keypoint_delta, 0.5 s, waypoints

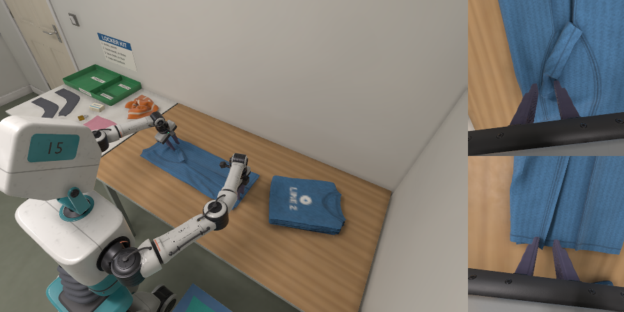R 46 1090 827, 3 100 6, 54 -6 84, 30. L -333 1079 1176, 17 95 28, -51 33 -80, 35. Base. Camera 1129, 1 70 71, 100 -2 0

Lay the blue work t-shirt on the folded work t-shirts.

R504462510504506505524488538 L510469513510501516523473535 B500500500
